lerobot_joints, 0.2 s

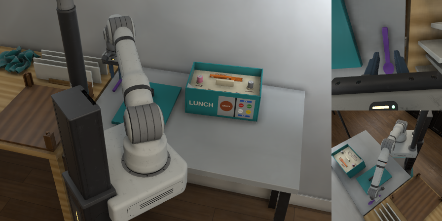R joints -71 66 59 0 56 -149, 287 668 57, 0 -1 -100, -65 76 0, 31. Torso joints 562. Base. Camera -426 -898 1177, 42 67 -62, 84 -54 -1
{"j1.pos": -71.2, "j2.pos": 66.1, "j3.pos": 58.7, "j4.pos": -0.1, "j5.pos": 55.5, "j6.pos": -149.3, "grip.pos": 29, "t1.pos": 562.2, "forward.pos": 0.0, "left.pos": 0.0, "turn_left.pos": 0.0}

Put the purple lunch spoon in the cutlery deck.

{"j1.pos": -71.2, "j2.pos": 67.1, "j3.pos": 58.5, "j4.pos": -0.1, "j5.pos": 54.7, "j6.pos": -149.2, "grip.pos": 29, "t1.pos": 562.0, "forward.pos": 0.2, "left.pos": 0.0, "turn_left.pos": 0.0}
